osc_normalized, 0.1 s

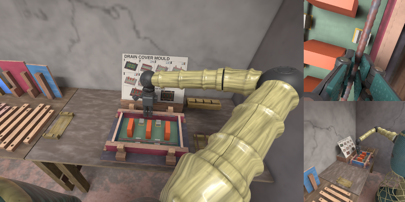R 625 -348 881, -4 2 -100, 94 -33 -4, 11. Base. Camera 66 -222 1492, 72 -19 -67, -23 -97 3

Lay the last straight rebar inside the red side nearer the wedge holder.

[-0.004, -0.017, -0.069, 0.000, 0.000, 0.000, 0.88, 0.000, 0.000, 0.000]
